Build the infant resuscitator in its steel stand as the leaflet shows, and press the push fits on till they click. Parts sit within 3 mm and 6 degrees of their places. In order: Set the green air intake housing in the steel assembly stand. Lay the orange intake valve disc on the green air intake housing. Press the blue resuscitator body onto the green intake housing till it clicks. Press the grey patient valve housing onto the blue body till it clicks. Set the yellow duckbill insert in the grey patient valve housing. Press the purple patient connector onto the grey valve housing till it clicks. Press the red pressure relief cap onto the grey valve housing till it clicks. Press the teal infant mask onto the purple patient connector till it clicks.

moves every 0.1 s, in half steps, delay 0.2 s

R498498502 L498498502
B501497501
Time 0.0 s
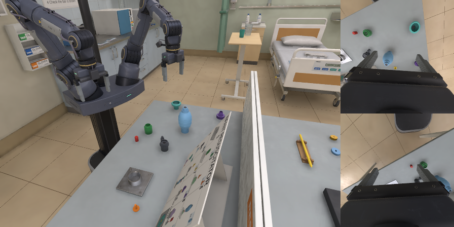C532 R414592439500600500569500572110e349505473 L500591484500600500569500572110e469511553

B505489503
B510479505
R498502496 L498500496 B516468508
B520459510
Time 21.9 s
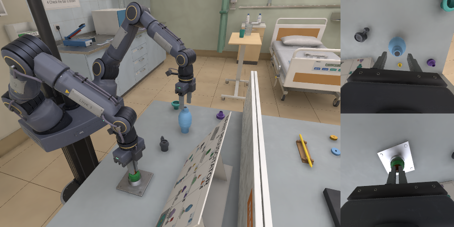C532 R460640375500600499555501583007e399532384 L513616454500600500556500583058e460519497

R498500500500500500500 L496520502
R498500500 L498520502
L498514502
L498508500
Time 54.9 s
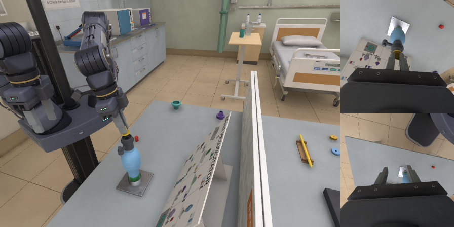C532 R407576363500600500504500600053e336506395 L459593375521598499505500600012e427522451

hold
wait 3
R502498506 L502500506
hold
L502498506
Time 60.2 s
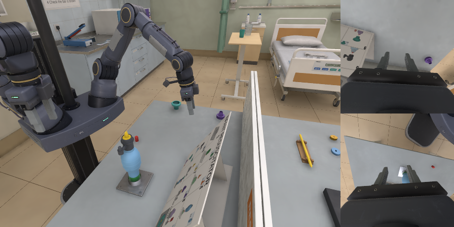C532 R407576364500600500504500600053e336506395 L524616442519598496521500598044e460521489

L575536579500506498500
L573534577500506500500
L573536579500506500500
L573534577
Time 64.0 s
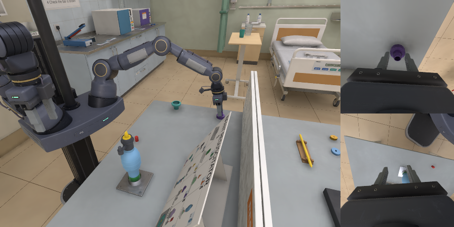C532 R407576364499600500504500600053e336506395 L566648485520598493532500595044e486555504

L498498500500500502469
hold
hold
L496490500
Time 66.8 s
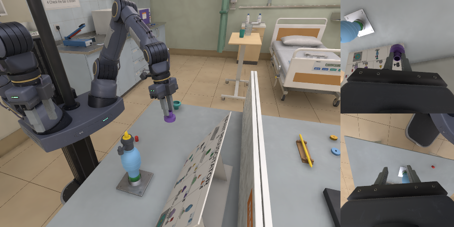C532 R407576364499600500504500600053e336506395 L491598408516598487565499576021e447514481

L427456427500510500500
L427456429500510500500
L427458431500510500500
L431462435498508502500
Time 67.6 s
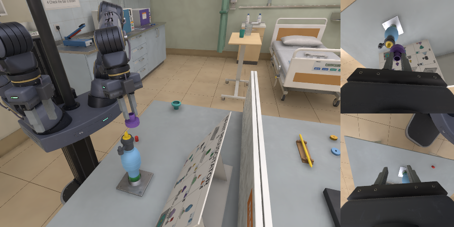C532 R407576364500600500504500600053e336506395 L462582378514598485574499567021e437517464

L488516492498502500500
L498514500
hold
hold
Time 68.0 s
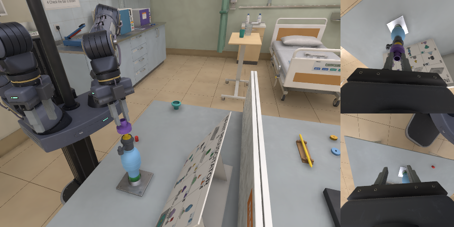C532 R407576364500600500504500600053e336506395 L459585375514598485575499566021e436518461

hold
hold
L500498504
L502498506
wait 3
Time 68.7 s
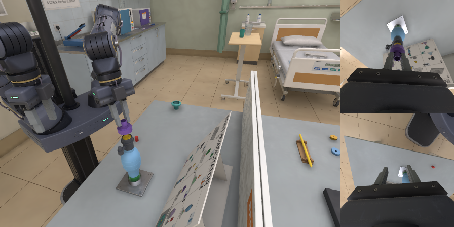C532 R407576364500600500504500600053e336506395 L459585375514598485575500566021e436518461

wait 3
L498506502
L498512502
L500518504
L500522504
L500522504
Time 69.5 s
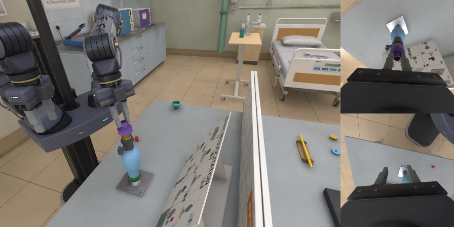C532 R407576364500600500504500600053e336506395 L459587375514598485575500566021e436518461

L500518502
L500514502
L500512502
hold
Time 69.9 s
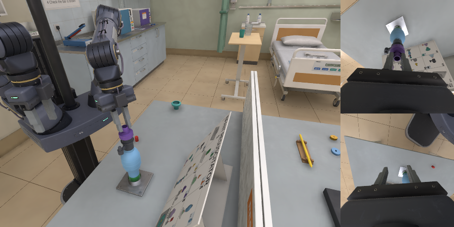C532 R407576364500600500504500600053e336506395 L459591375514598485575499566021e437519460

L498504504500500502500
hold
hold
L500512504
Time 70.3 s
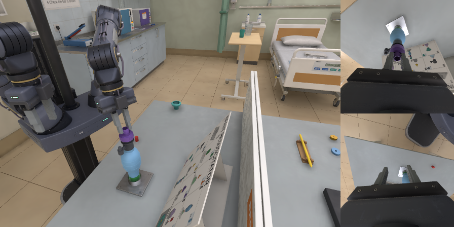C532 R407576364500600500504500600053e336506395 L459593375514598484575500566021e437519460

L500520504
L500524504
L500528504502500500500
L500532504
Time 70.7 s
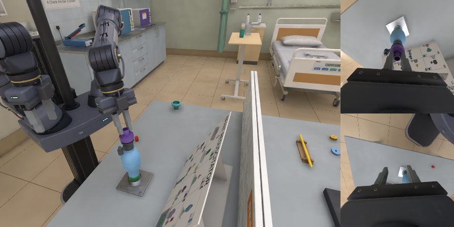C532 R407576364500600500504500600053e337506395 L459594375514598483575501566021e437519460

L500534504
hold
hold
L500520506
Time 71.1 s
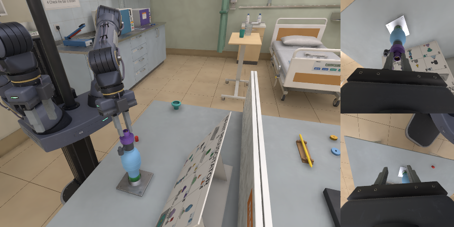C532 R407576364500600500504500600053e337506395 L459595375515597483575500566021e437519460

L498512506
L498506506
L498502506
hold
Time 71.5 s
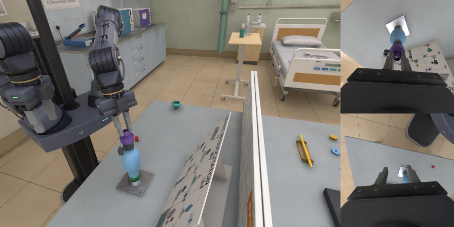C532 R407577364500600500504500600053e337506395 L459595375514598483575500566021e437519460

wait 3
R500498504500500500485 L498502504502500500540
L498502504502500500540
L498502504502500500540
L500502504502500500540
L500500504500500500540
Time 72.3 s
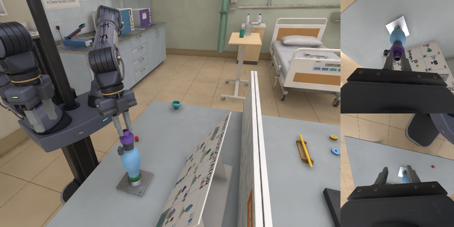C532 R407576364500600500504500600053e336506395 L459595375514598484575500566021e437519460

L500498504500500500540
L498498504500500500530
hold
hold
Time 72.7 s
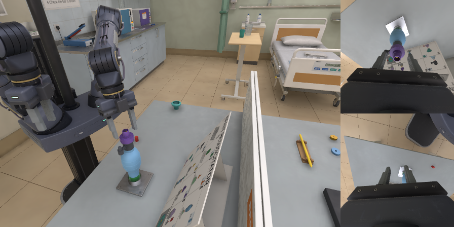C532 R407576364500600500504500600038e336506395 L459595376514598484575500566074e437519460

hold
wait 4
R502504508 L500490502
R508512518500502500500 L500476502
R519526534500504500500 L502466512500498502500
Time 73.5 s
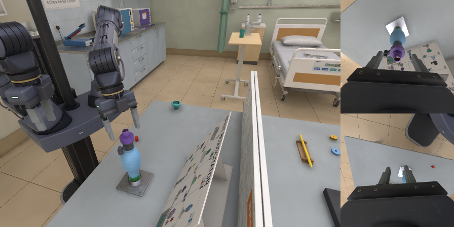C532 R407577364500600500504500600038e336506395 L459595376514598484575500566082e437519460

R531542555500504500500 L507464528
R539556569498506500500 L517474554502496502500
R543562575498508500500 L525494578502494502500
R545562577500508500500 L528512595502492502500
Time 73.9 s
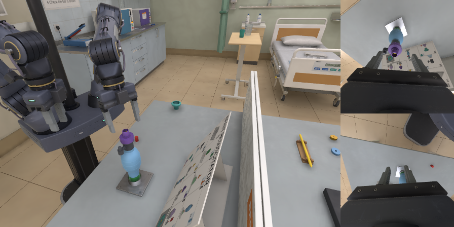C532 R413585374499600500507500600038e341506393 L461588381513598485574500567082e437516465

R545562579500508500500 L530526601502490502500
R545564579500508498500 L530532601504490502500
R545564579500510498500 L530534601504490502500
R545564577500510500500 L530534601504490504500
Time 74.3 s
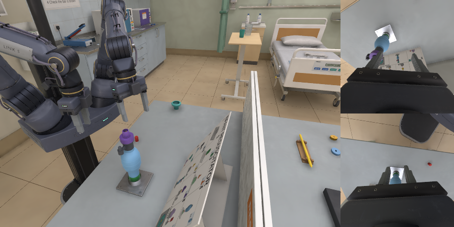C532 R423599390499600499513501599038e352508389 L467593401513598487570500572082e439510480

R545564577500510500500 L530536601504488504500
R545564577502510498500 L530536599504488504500
R543562577502508498500e586528508 L528534599504488502500
R543562577500508498500e590530516 L528534599504488502500
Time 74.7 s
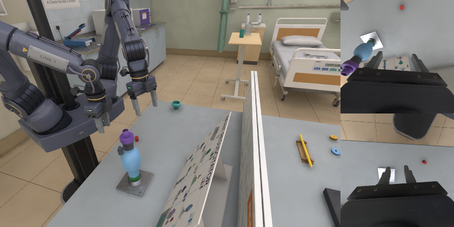C532 R433613406499600500520501598038e370511389 L474601422511599491563500577082e440508492

R543562575500510498500 L528534597502488504500
R543562573500510498500 L530534597502488504500
R543562573500508500500 L528534597504490504500
R541562571500506500500 L528534601504488504500
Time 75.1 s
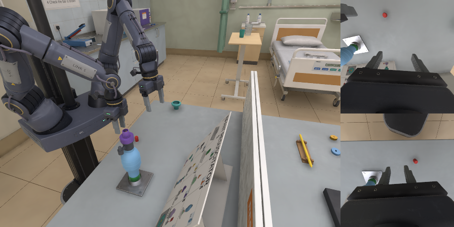C532 R441625420499600500526500597038e385516392 L480608440509599493557501582082e441507500

R533556561500506498500 L528534597502488504500
R525552546 L528534597504488504500
R517548532500504498500 L528534599504488504500
R510536516 L528534597502490502500
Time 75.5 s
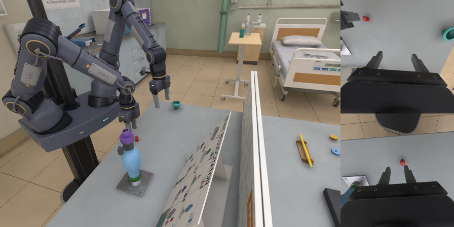C532 R450640435499600499531501595038e404526404 L487616464506600496549501587082e442507509

R502524506 L528534597502490502500
R498514500 L528534597504490504500
L530534597504488504500
L528534597502490502500
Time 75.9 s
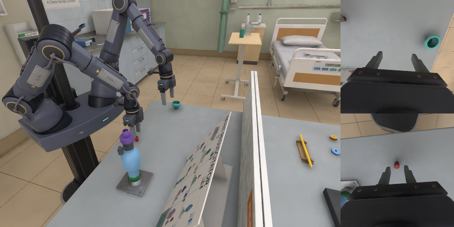C532 R452646437500600499532501595038e408530407 L494624484503600498542500591082e444509513

R498498500 L528534595502490502500
L526534590502492502500
L521534576502494502500
L517536560502494502500
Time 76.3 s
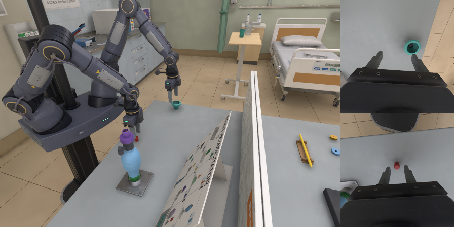C532 R452646437500600499532501595038e408530407 L500632504501600499536500593082e451513516

L511536538
L504532522500496500500
L500524508
L498514502
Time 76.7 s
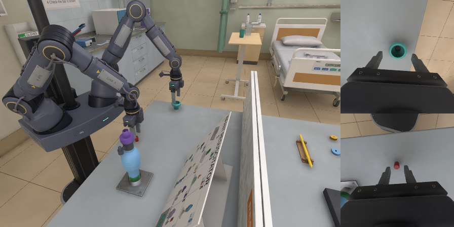C532 R452646437500600499532501595038e408530407 L503639514500600500533500594082e456517518

hold
hold
hold
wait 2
R496500498 L496498496
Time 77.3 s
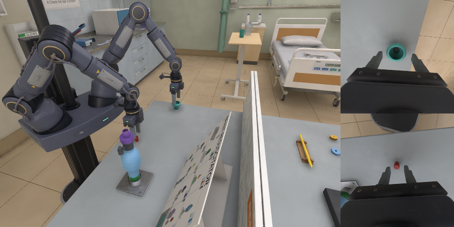C532 R452646437500600499532501595038e408530407 L503642514500600500532500595082e458518518

R496500496
L496498498
hold
hold
R496508500
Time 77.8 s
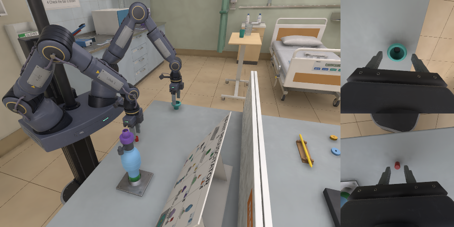C532 R452646437500600499532501595038e408530406 L503642514500600500532500595082e458518517

R496520500502500500500
R496524500
R498522500
R498516500
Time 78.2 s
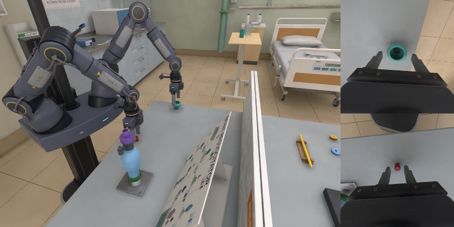C532 R451650437500600500532500595038e410532407 L503642514500600500532500595082e458518517

R498510500
hold
hold
hold
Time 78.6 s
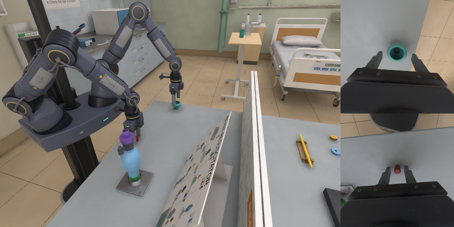C532 R451652437500600500532500595038e411533407 L503642514500600500532500595082e458518517

R498500500500500500462
hold
hold
hold
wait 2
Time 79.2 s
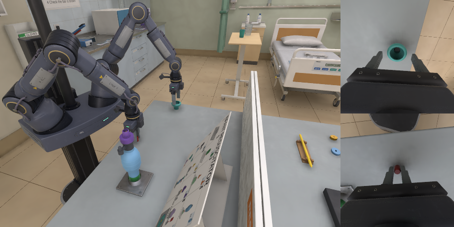C532 R451652437500600500532500595017e411533407 L503642514500600500532500595082e458518517

R496490500
R496474498500502498500
R492452488500508498500
R487430472500516500500e455462469
R477418452500522502500
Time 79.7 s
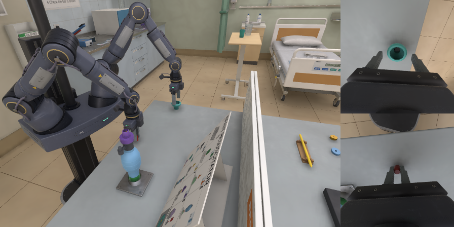C532 R451649437500600500533500594017e408530406 L503642514500600500532500595082e458518517

R471420435500526502500
R467422425500530500500
R465428421500532500500
R468428417500534500500
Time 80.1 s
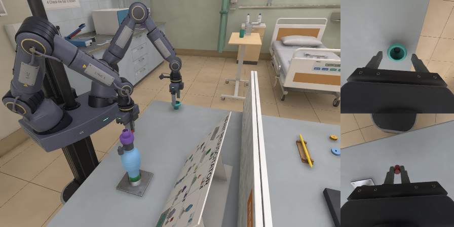C532 R447632426500600500549500587017e393519398 L503642514500600500532500595082e458518517

R474428416500534500500
R484430416500534500500
R492428416500536502500
R500428416500534502500
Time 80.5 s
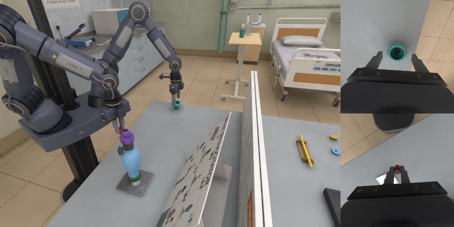C532 R441617408501600501569499573017e377512392 L503642514500600500532500595082e458518517

R510428416500534500500
R519430418500534500500
R529430421498534500500
R535434421498532500500
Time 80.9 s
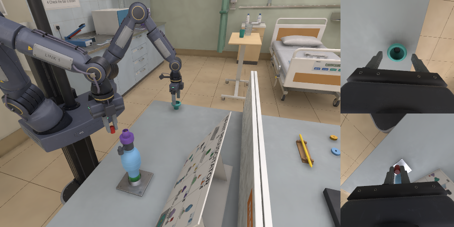C532 R442602390500600501585499552017e370511390 L503642514500600500532500595082e458518517

R541440421500530500500
R539458425500526500500
R533484437500520500500
R523510454498514500500
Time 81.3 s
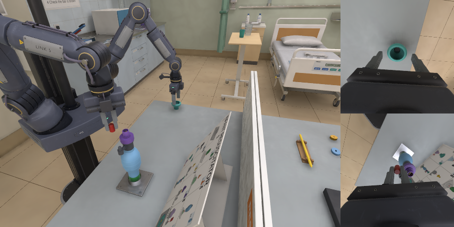C532 R450588373500600501595500531017e376514388 L503642514500600500532500595082e458518517

R513532472498512498500
R504538486500508498500
R500530494500506500500
R498516500500502500500
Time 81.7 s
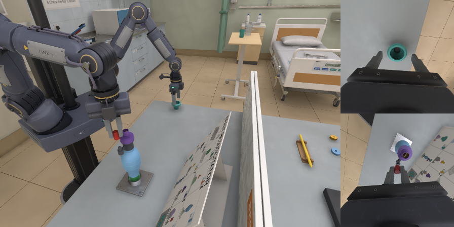C532 R455592364500600500598500521017e381518386 L503642514500600500532500595082e458518517

R498506502
hold
hold
hold
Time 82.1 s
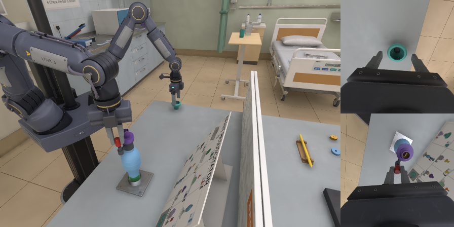C532 R455595364500600501598500519017e382518385 L503642514500600500532500595082e458518517

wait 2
R500504502
R500510502
R500514502498500500500
R498514500
hold
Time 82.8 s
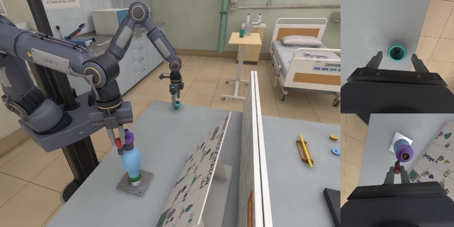C532 R456596364500600501598500520017e382519385 L503642514500600500532500595082e458518517

hold
hold
R498506500
R498512500502500500500
R498514500
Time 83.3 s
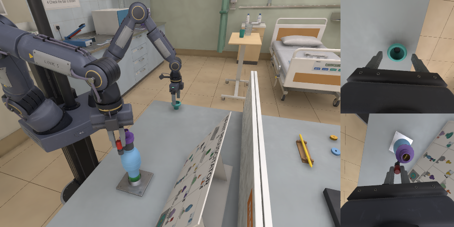C532 R456598364500600500598500519017e383519385 L503642514500600500532500595082e458518517

R498512500
R496514502
R496518502
hold
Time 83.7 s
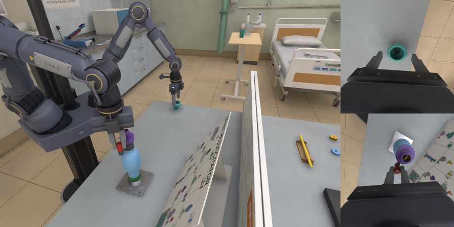C532 R456600364500600500598500519017e383519385 L503642514500600500532500595082e458518517

hold
R498510504
R498504504
R498500504
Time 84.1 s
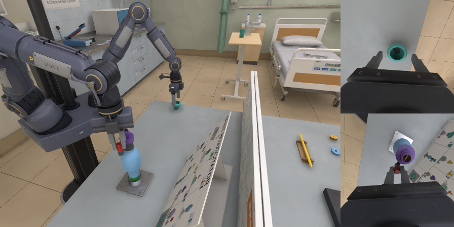C532 R456600364500600500598500519017e383520385 L503642514500600500532500595082e458519517

R496498502
R496496502
hold
hold
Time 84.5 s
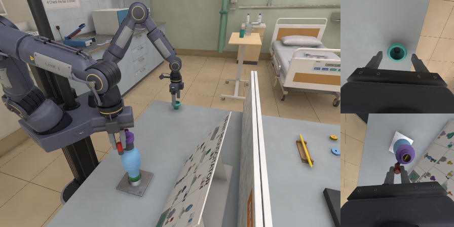C532 R456600364500600501598500520017e383520385 L503642514500600500532500595082e458518517

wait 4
R496496502500500500517 L498510500
L498522500
R498498500 L496526500
L498522500
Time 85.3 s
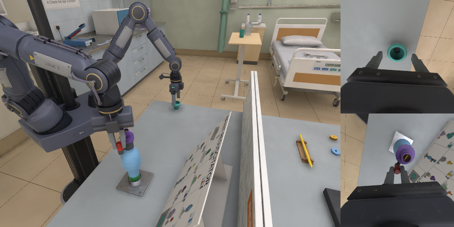C532 R455600365500600500598500519017e383519385 L503642514500600500532500595082e459519517

L496516500
L498510500
hold
L498500500502502500500
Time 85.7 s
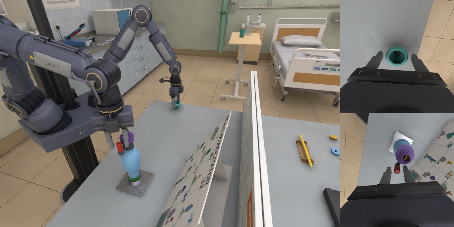C532 R456600364500600500598500519034e383519385 L503648514500600500532500595082e463522517

hold
L498498500500500500500
hold
L498498500
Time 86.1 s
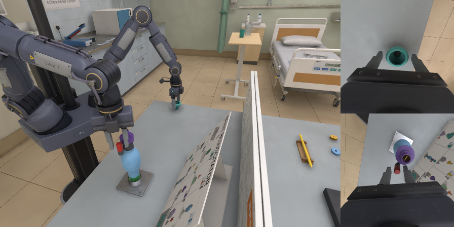C532 R456600364500600500598500519034e383519385 L503648514500600501533500595082e463522516

R498496500 L498498498500500500460
R498488500 L498500500500500500460
R494476500 L498500500500500500460
R480462502500498498500
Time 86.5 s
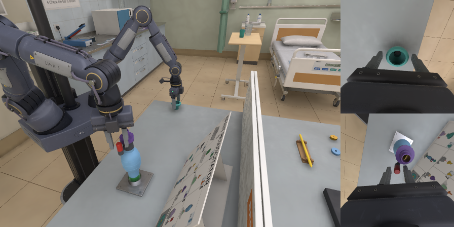C532 R456599364500600500598500519034e383519385 L503648513500600500532500595082e463522516

R462454501
R434454499500496500500 L496496500500500498460
R412458496500494500500 L496498500500500498490
R400462496500492500500 L498498500500500500490
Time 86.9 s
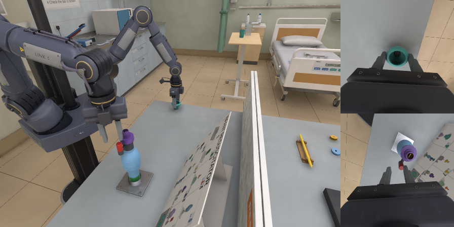C532 R451591365501600500598499521034e378516386 L503648514500600500532500595061e463522516

R400466498500492500500 L498496500500500500490
R400468498500492502500 L498484498
R406470498500494502500 L496470494500502500500
R414474498500494502500 L489456472500504500500
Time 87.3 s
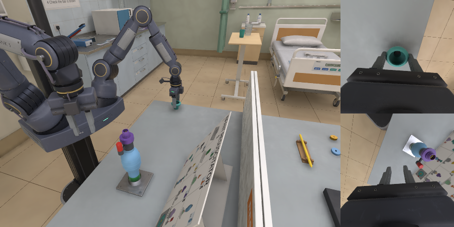C532 R428583364501600500596499527034e355508390 L503647513500600500532500595061e462521516

R424476497500496500500 L481446446500506500500
R438480497500496500500 L473446424500506500500
R452484499 L472450413500508500500
R466490501 L470454405500510500500
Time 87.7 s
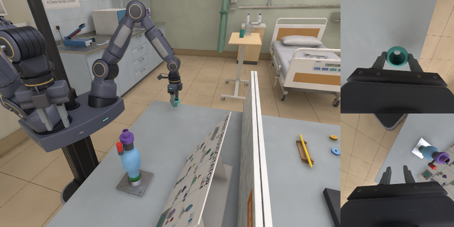C532 R412578364501600500595499530034e341505395 L500637503500600500536500593061e454515514

R478494500 L470454407500510500500
R490496500 L468456405500510502500
L468454405500510502500
L470456407500510500500
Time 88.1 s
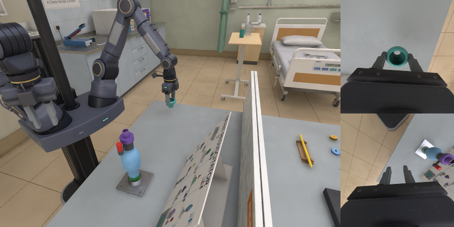C532 R407577363500600500595500531034e337505397 L493628483500600501542499591061e448510509

L470456405498510500500
L468456405498510500500
L468454405500512500500
L470456407500512500500
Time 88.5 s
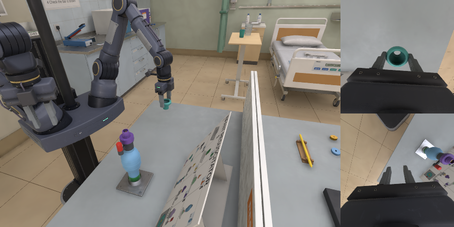C532 R407576363500600500595500531034e337505397 L488619466500600500548500588061e445509506

L470456407498512500500
L470456407498512500500
L470454407500512500500
L470456407500510500500
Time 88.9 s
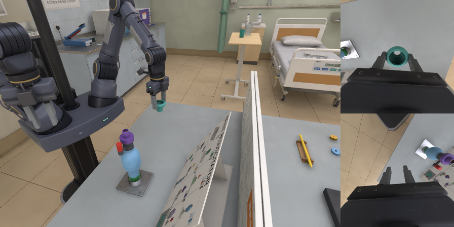C532 R407576363500600500595500531034e337505397 L481609443500600500557500582061e443508498

L470456409500510500500
L468456407498512500500
L470456409498512500500
L470456409500510500500
